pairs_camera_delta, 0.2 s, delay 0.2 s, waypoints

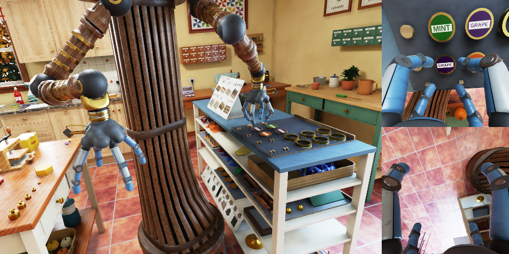R -250 146 719, 9 94 33, 73 -28 62, 195, tips 0 -110 179, 109 0 179, 0 109 179, -109 0 179. L 386 -47 1316, 9 94 33, 81 13 -58, 78, tips 0 49 179, 49 0 179, 0 -48 179, -49 0 179. Base. Camera 505, -9 -94 -33

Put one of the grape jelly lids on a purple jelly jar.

R: position x=+0 y=+0 z=+0 rotation rx=-0.1 ry=+0.0 rz=+0.0 middle middle_x=+0 middle_y=+0 middle_z=+0 | L: position x=+1 y=+0 z=+2 grip=+1 thumb thumb_x=+0 thumb_y=-1 thumb_z=+0 index index_x=-1 index_y=+0 index_z=+0 middle middle_x=+0 middle_y=+0 middle_z=+0 ring ring_x=+0 ring_y=+0 ring_z=+0 | base forward=+0 left=+0 turn_left=+0.0
